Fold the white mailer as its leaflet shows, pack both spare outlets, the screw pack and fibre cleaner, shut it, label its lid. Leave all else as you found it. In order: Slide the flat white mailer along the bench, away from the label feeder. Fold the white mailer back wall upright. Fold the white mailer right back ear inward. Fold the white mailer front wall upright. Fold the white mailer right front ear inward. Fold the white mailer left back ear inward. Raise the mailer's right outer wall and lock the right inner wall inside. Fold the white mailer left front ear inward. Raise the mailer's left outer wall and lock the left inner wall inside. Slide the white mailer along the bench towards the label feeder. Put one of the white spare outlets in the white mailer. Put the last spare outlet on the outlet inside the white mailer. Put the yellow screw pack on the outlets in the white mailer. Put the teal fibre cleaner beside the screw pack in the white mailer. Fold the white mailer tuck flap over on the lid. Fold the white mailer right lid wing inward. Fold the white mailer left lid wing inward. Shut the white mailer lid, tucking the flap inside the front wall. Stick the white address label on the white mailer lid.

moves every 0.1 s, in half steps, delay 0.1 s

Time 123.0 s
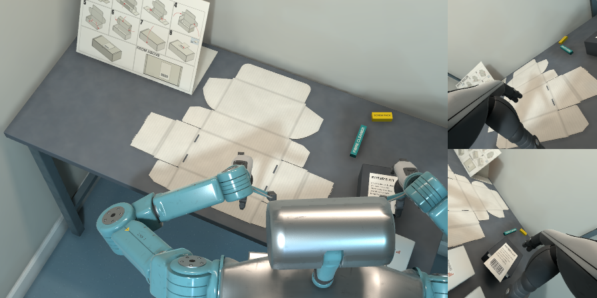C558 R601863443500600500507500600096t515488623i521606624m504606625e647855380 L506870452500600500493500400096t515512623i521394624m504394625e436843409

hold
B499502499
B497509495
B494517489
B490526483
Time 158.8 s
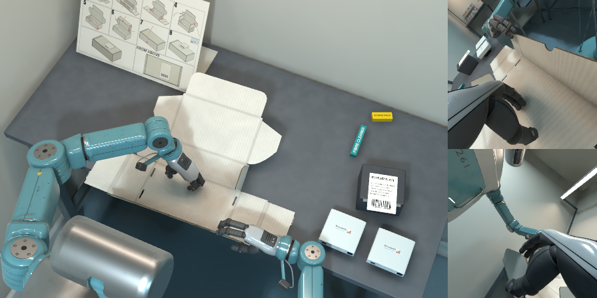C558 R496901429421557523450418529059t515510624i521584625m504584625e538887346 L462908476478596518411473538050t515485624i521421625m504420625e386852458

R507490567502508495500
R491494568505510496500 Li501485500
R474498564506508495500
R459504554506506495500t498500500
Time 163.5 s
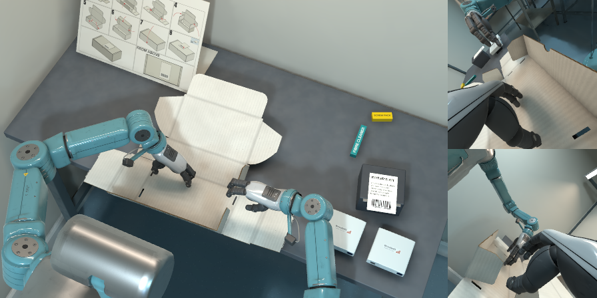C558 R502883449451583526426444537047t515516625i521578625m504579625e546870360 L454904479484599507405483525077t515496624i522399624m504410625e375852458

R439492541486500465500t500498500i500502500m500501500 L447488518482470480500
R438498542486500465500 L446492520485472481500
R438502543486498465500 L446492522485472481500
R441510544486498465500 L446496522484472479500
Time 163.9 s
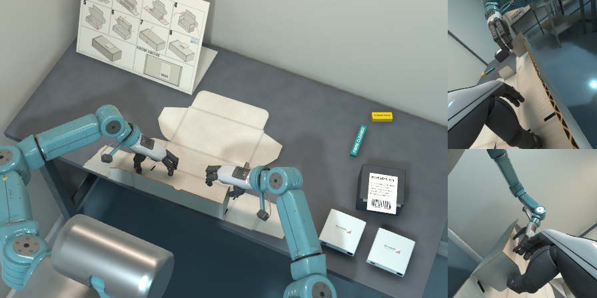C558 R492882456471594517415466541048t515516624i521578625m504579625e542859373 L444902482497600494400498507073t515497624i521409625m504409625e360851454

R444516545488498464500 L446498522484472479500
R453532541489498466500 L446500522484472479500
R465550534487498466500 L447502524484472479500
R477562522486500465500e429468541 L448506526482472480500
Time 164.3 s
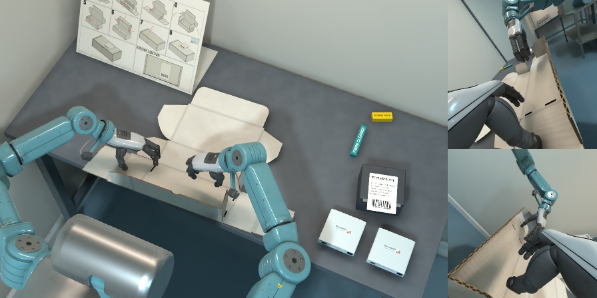C558 R481886465496600507409493541050t515514625i521579625m504579625e527849388 L434900486515597484402513486073t515497624i521409625m504409625e348851447

R482568515486500465500e432466533 L449508528483470481500
R489570509488498464500e425478528 L452508531485470481500
R494568505490498467500e420498523 L457510535484472479500
R500554500493500479500e448510511 L461510540484472479500
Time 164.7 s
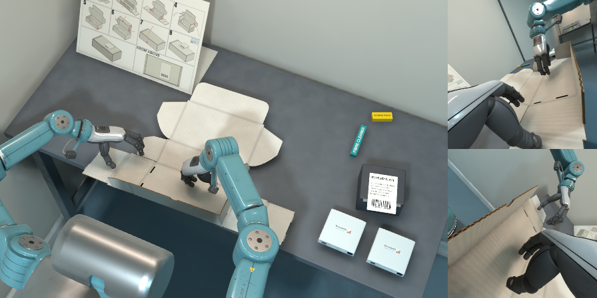C558 R478902469525597496411525539050t515514625i521579625m504579625e511843396 L422901493536590477412525460073t515497624i521409625m504409625e341851442

R506542495497500493500 L467510544484472479500
R511536495 L475512547485472481500
R512534497 L483512550485472481500
R514536496 L488514551485472481500
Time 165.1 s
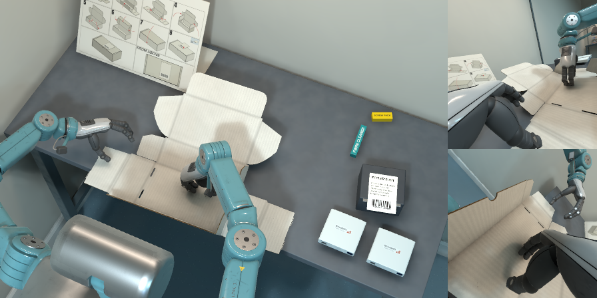C558 R478908468530595495413529539049t515514625i521577624m504579625e505846397 L416903502554580476427532440073t515497624i521409625m504409625e340854440

Ri500504502 L496514554484472479500e526544499
Ri500506502 L501516555484470479500e530552499
Rm500503501 L504516553483470481500e534550498
Ri500508503m500504501 L507514554485472481500e539546500
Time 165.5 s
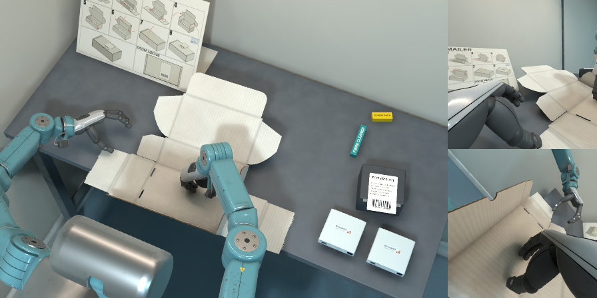C558 R478908468528596495412527539047t515514625i521575624m504577625e505846397 L416905512569569479444534424073t515497624i521409625m504409625e345863441

Ri500509503 L511516552484472479500e543542502
Ri501510503 L516516550484470479500e541534503
Ri501511502 L522514549485470481500e539526504
Ri501512501m500502500 L533514540485470481500e537530499
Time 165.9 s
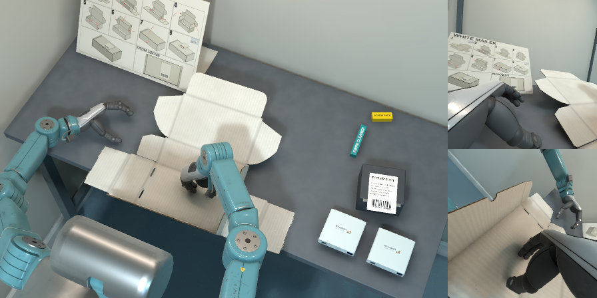C558 R478908468527596495412527539048t515514625i521575626m504580626e505846397 L419907523583554489469530410073t515497624i521409625m504409625e354872441

Ri501512501 L538514531485474481500e532530492
Ri501513501 L525510517491484489500e516520493
Ri501514501 L510506508497492497500
Ri500514500
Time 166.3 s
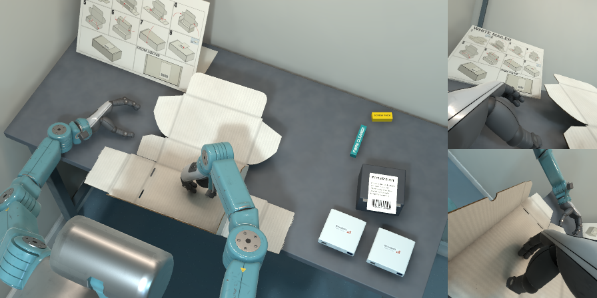C558 R478908468527596495412527539049t515514625i521576626m504581625e506846397 L424909529590544498486524404073t515497624i521409625m504409625e361877441

Ri500515500m501500500
Ri500515500m500499500
Ri500516501
L502504505
Ri500516501m500499501
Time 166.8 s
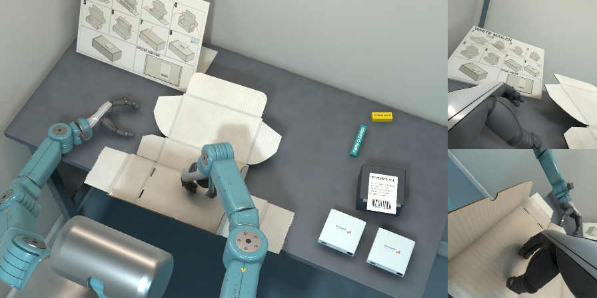C558 R478908468527596495412527539049t515514625i521577625m504580625e506846397 L425909529590544499487524404073t515497624i521409625m504409625e361877440

R512534497i501517501m500499500 L504506505
Rm500499500
Ri501518501m500499500 L502504504
hold
Ri500518500 L511504499t500502500i500498500m500498500
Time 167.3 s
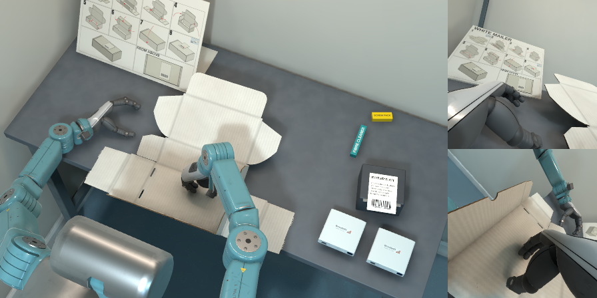C558 R479908468527596495412527539049t515514625i521577625m504579625e506846397 L425909529590544499487524404073t515497624i521409625m504409625e361877441

Ri500519500 L533506491
L554506484
L562508481t499502500
Ri500520500 L550502479496506500500
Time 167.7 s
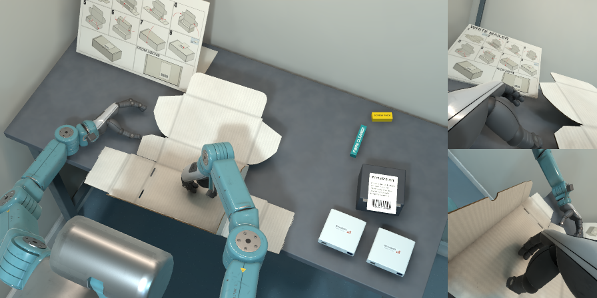C558 R479908468527596495412527539049t515514625i521577625m504579625e506846397 L431909527590544499487524404076t516498625i521407625m504407625e362879440

L525490478487512500500
L508480479478516501500
Ri500521500 L506480480472518502500
L510484482470518501500
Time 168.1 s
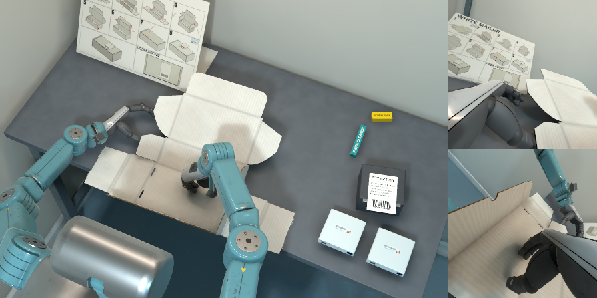C558 R479908468527596495412527539049t515514625i521578625m504579625e506846397 L437907521589544489480516403077t514499625i521407625m504407625e360876441

Ri501521499 L510484484471518500500
Ri501522499 L511488486472518502500
L515494484471518504500
L519498485470518507500
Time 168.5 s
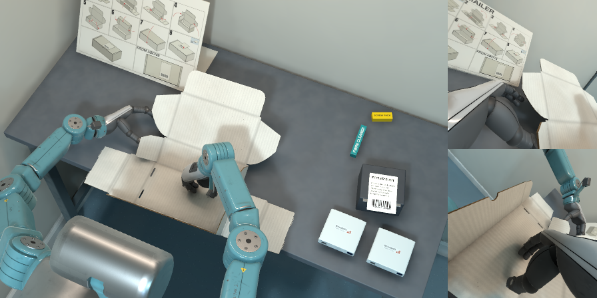C558 R479908468527596495412527539049t515514625i521578625m504579625e506846397 L439903516586540468467496406077t513499625i521407625m504407625e360870445

Ri500522499 L524500485470518507500t503501499
L528504480472518506500e537480523
L536508473473516504500t504502499
Ri500522499 L534508473477512502500t502496500i500505500m500505500
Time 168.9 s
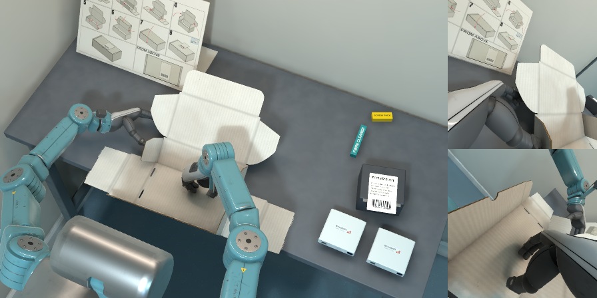C558 R479908468527596495412527539050t515514625i521579625m504579625e506846397 L443902511579535449456475414076t514499624i521407625m504407625e367866450

L521508479485506500500t501494501
L507506486491502500500t500495501i500505500m500505500
L502506486494500501500t500494500i500503500m500502500
Ri500522499 L503506488494500501500t500489500i500506500m500503500
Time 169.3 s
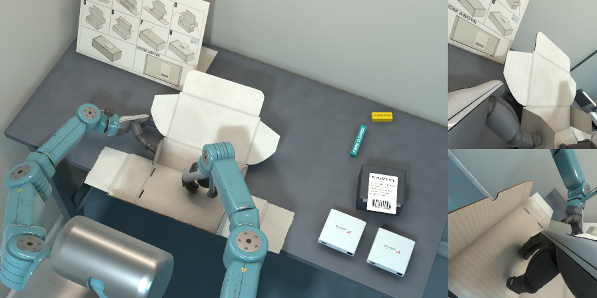C558 R479908468527596495412527539050t515514625i521579625m504579625e506846397 L448902505576528441451464420067t515494624i521412625m504412625e369866451

L503506488494500501500t499500500i500501500m500501500
L504504489496502500500t499498500i500504500m500505500
Ri500523499 L502504490496502502500t500495500i500508500m500509500
L500504491t500490500i500512500m500512500
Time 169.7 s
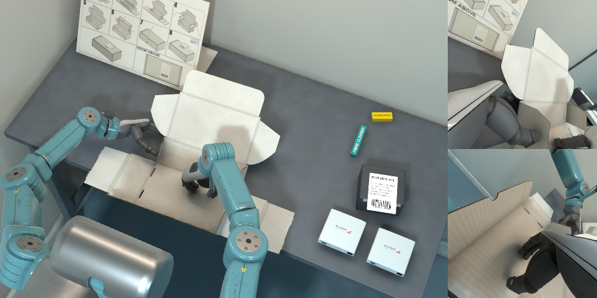C558 R479908468527596495412527539050t515514625i521579625m504579625e506846397 L448902502575526440451461422060t515489624i521415625m504414625e367866450

L500504491t501491500i500506500m500502500
L500504491498500501500t501481497i500511498m500502499
L500504491t502472493i499517496m500504498
L500504491498500501500t502477494
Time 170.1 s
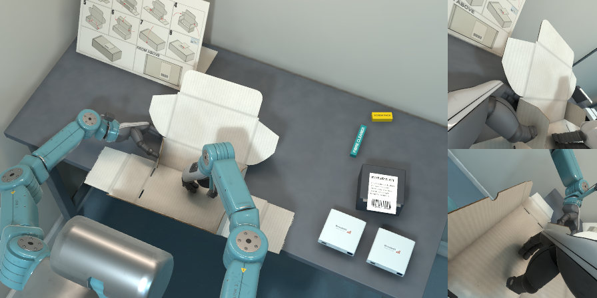C558 R479908468527596495412527539050t515514625i521579625m504579625e506846397 L448902499575526439451460423042t515479624i521423625m504422625e364866449

L500504491t501485495i499518496m500510498
Ri499523499 L500506491498500501500t500499501i500510499m500507500
L499506489t499506503i500506500
L499506489504500498500t499506503i500502501
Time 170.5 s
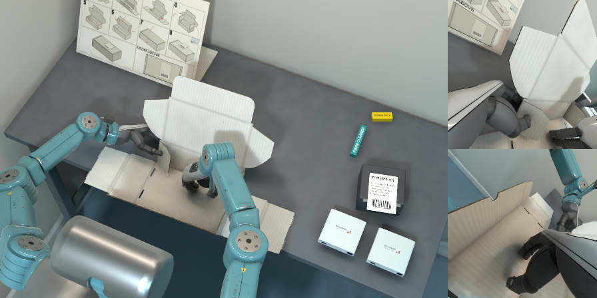C558 R479908468527596495412527539050t515514625i521579625m504579625e506846397 L448902497575526439451459423013t516461620i520434623m504431623e361866448

L503506488514500492500t499505502m500501501
L507506486522500486500t499504501i500502500m500500501
L509504485526498484500t500503501i500502500
Ri500523499 L511504486524498485500t500499500i500505499m500501500
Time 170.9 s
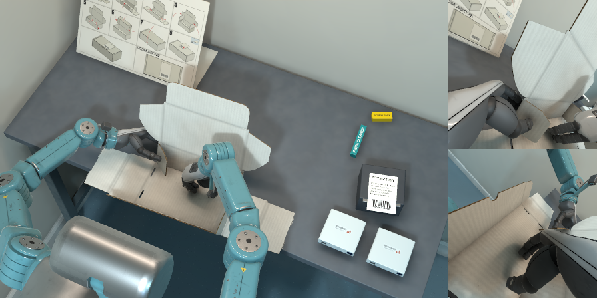C558 R479908468527596495412527539050t515514625i521579625m504579625e506846397 L448902494577527442450469419020t515468623i521433625m504433624e358868445

L512504488520500486500t501493498i500508498m500502499
L514504492515500489500m500502500
L513504494513500490500m500503500e500514491
L511504495517498490500t501490497i500511497m500504499e497514488
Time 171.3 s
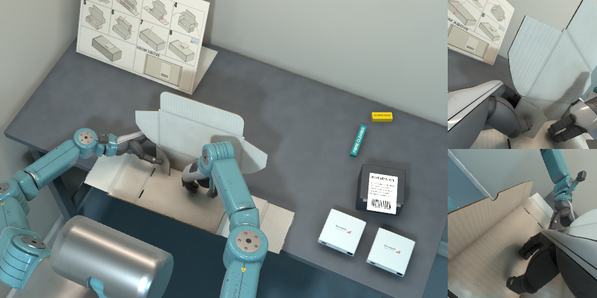C558 R479908468527596495412527539050t515514625i521579625m504579625e506846397 L449903492580528448449487415016t515466622i521435624m504435624e356873441

L506502495524492489500t502482493i500517494m500507497
L500500496528488489500t503482493i500517494m500506498
L497498499533486490500t502485494i499516494m500506498
L496496502533486490500i499517494
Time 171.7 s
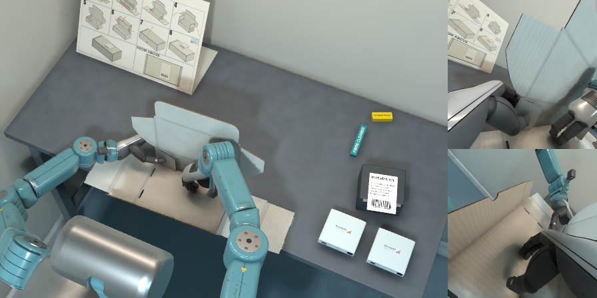C558 R479908468527596495412527539050t515514625i521579625m504579625e506846397 L450903491584530455452501412003t515458620i521440623m504440622e353876437

L495496502533484490500t502485494m500504499
L495496502527486492500t502483493i500519493m500505499
L495496504515492495500
Lt501482492i498520492m500505499
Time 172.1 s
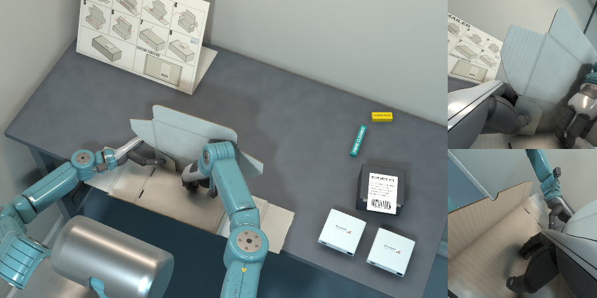C558 R479908468527596495412527539050t515514625i521579625m504579625e506846397 L450903491590533472463524410002t516458621i521440624m504443622e352883429

Lt500482492i497519492m500504499
Lt500484493i499517493m500503499
Lt501482492i501519491m500504498
Lt501480492i501521491m501506498
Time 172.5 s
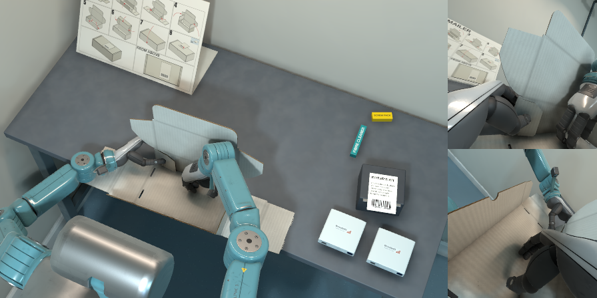C558 R479908468527596495412527539050t515514625i521579625m504579625e506846397 L449903491591533475465528411001t516459622i519441625m504444623e352884428

hold
hold
Lt499477490i494518492m500504498
hold
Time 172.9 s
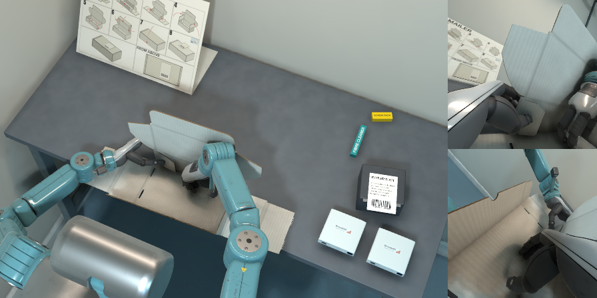C558 R479908468527596495412527539050t515514625i521579625m504579625e506846397 L449903491591533475465528411002t518461623i527443625m505446623e352884428

L500496504505500496500
L498500505509500496500i500520491m500505497
L497502503513500494500
L497502503515500493500
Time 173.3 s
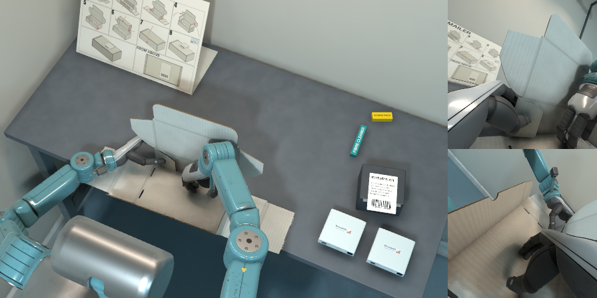C558 R479908468527596495412527539050t515514625i521579625m504579625e506846397 L449902491591533476465531412001t515459623i521441625m504445623e353885428

L499500503516500493500
L500498500516502493500
L500498500514502492500i492518491m500501499e522524481
hold
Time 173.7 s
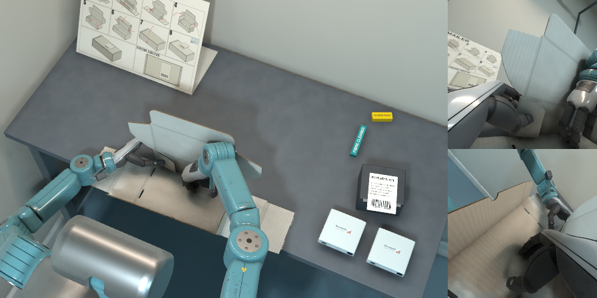C558 R479908468527596495412527539050t515514625i521579625m504579625e506846397 L449903492592532479467541415001t520461624i528442625m505448621e356889425

Lt497476488i494521490
L499502503502500499500
Ri499522499 Lt499478490m500504499
Li496520491m500503499
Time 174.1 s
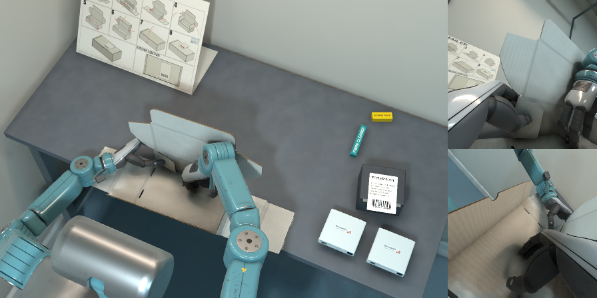C558 R479908468527596495412527539050t515514625i521579625m504579625e506846397 L449903491593530480467545417002t518460623i524441625m504446622e358891423

R507536497 L502500504
R508536494498506492500 L505500506500506500500i496521490
R507536492497510493500 L508502507500510500500
R507536492497512493500 L509504509500510500500
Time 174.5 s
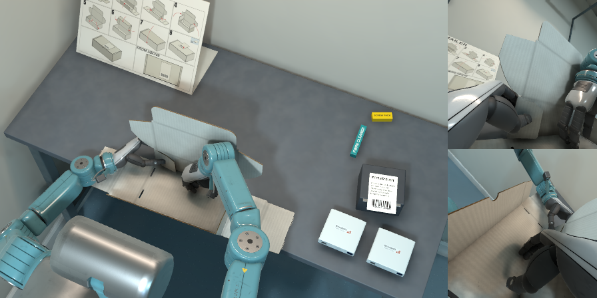C558 R479908468527596495412527540050t515514625i521579625m504579625e507846396 L449903491593530478466545417001t516460623i519441625m504446622e359891424

R507536492496510491500i501522499 L510506507500508500500
hold
Lt499479490i504523490
Ri502522499
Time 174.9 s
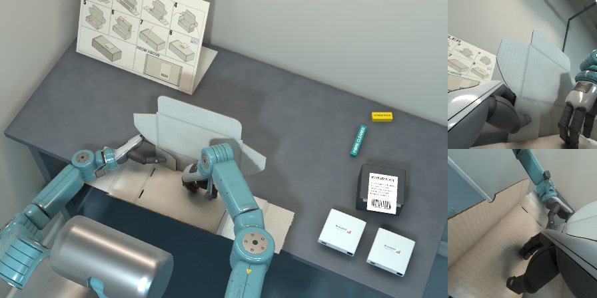C558 R479908467527596493415527545050t515514625i520580625m504579625e510846396 L450902492592530474462545419001t516459623i516440625m504446622e361890427

hold
Ri502522499 L506504499
Ri503522499 Lt497479490
L504504500
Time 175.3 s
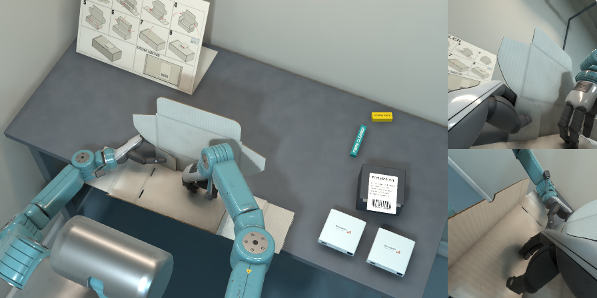C558 R479908467527596493415527545050t515514625i520580625m504579625e510846396 L450903492592530474462545419001t517460623i518440625m504447622e361890427

L501504497
Ri503521499 L498504496
L497504497
R507526492 L497504499t496480490
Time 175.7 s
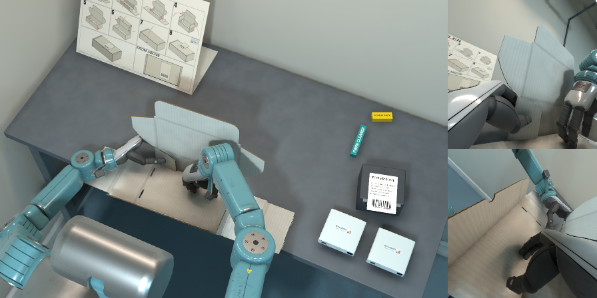C558 R479908467527596494415527545050t515514625i521580626m504579625e510846396 L449903492591530473462545419001t516460623i519440625m504447622e360890426

R507506492m500501500
R505472496501506497500t500495500i502524497m500505500
R497432499510512508500e551466487
R507400497516516517500i499497500m500504500e575456477
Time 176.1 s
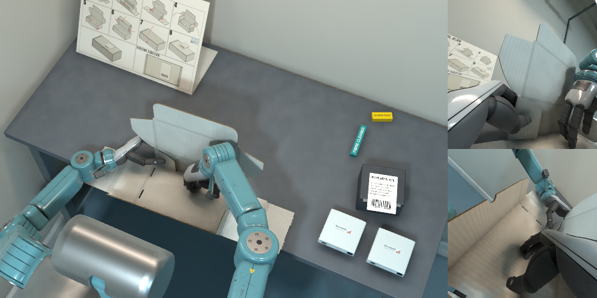C558 R480906467528596493416528547060t515514625i523598625m504580625e513845395 L449903492591530473462545419001t516460622i519440625m504446622e360890426

R522398486517518519500i498483502e587460465
R545418473518520520500i498482502 Lt495480491i501523489m501504498
R566440457518518520500
R581468446518518520500i500495500
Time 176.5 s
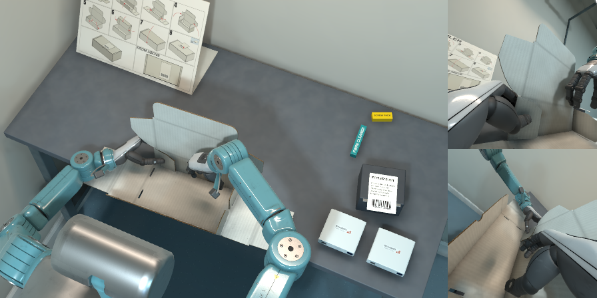C558 R484886464515599503421510560062t515509625i521589625m504584625e531838388 L449903492592530473462545419001t516460623i519440625m504446622e360890426

R588490442518518520500i500498500
R593506444518518520500e584530391
R598514449518518520500e568530390
R599520457518518520500e553534394
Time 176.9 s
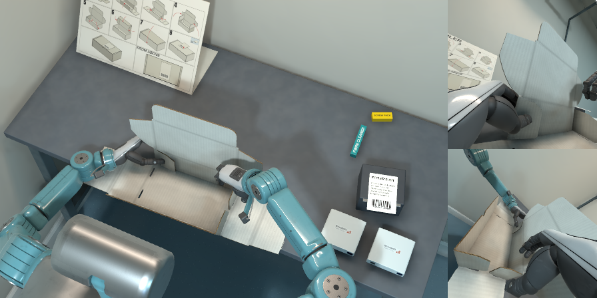C558 R502882453501599516430489570060t515509625i521584625m504584625e552842367 L449903492591530473462544419002t516461623i521441625m505447622e360890426

R601528465516518521500e537538402
R599536481516518521500e522540418
R596542498518518520500e508542441
R578550526520518520500
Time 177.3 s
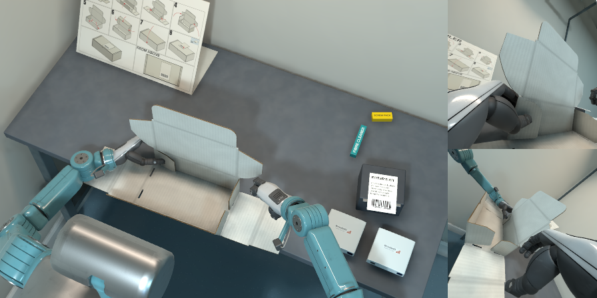C558 R523886446489595530443470576060t515509625i521584625m504584625e561849346 L449903492591531473462544419002t516460623i521441625m505447622e360890426

R555552558520518520500
R528554580518520520500
R506550590518520520500
R495548571515514513500
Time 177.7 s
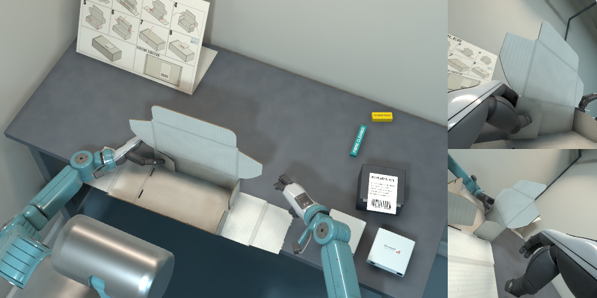C558 R535897457480587545459451577060t515509625i521584625m504584625e557862347 L449903492591530473462544419002t517461623i521441625m505447622e360890426

R493546532507506506500
R495536504
R496524495
R494512492
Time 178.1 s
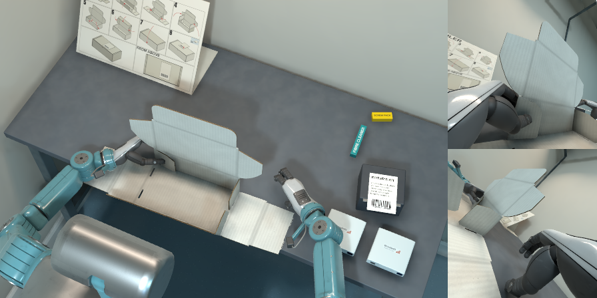C558 R534906466478583551468444576060t515509625i521584625m504584625e549871353 L449903492591530473462544419002t517460623i521441625m505447622e360890426

R491510489
R490508487500500500500t501496500
R492508486500502500500t502494500
R493508484498506501500t502493500
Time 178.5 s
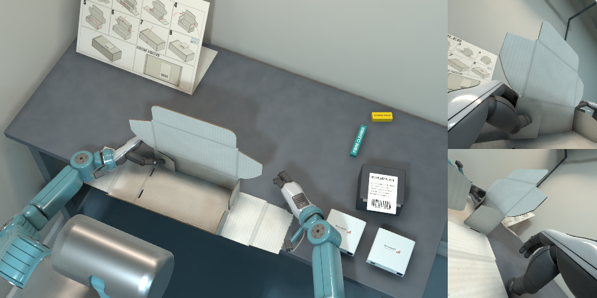C558 R533906464478583552468444576056t514514624i521584625m504584625e549872351 L449903492591530473462544419002t517460623i521441625m505447622e360890426

R488506479498506501500t502492500e518486476
R488506479500506500500t503491500
R490506483t503490500
R493500490498502501500t503490500
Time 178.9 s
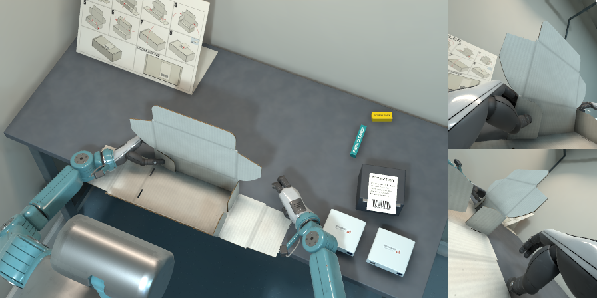C558 R532906460481583553471444577056t514514624i521584625m504584625e553869346 L449903492591530473462544419002t517460623i521441625m505447622e360890426

R497488499i500499500m500499500
R508480479502498504500t502488500i500502500m500502500
R525474438508496503500t501491500
R522476404511496504500t499500500 L498502501502500499500
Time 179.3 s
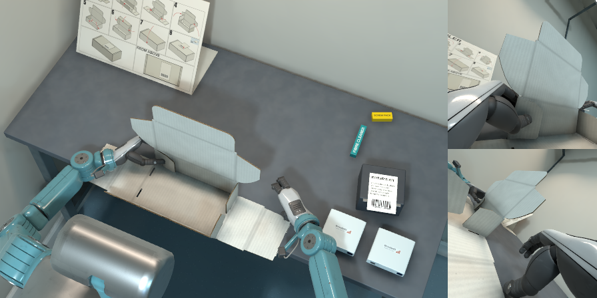C558 R532905459481583553472444578063t517506624i521584625m504584625e555868344 L449903492591530473461544419002t517460623i521441625m505447622e360890426

R506482394511494506500t498505500
R487490394511494506500t498507500
R474496395511494506500e487512394
R471508397511494506500e474518395
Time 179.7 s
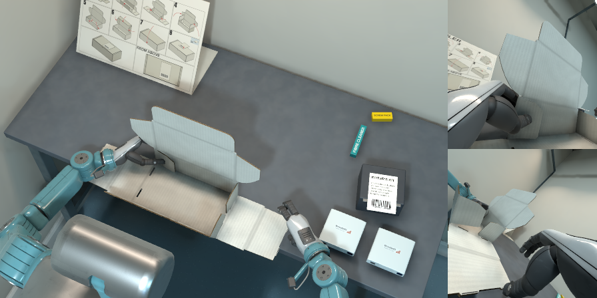C558 R534900436476577559472436572066t515505624i521586625m504586625e556870321 L449903492591530473461545419002t517460623i521441625m505447622e360890426

R475522397511492506500e457528401
R487544405511492506500e441542415
R502566418513494505500e433552434
R510588440511494506500
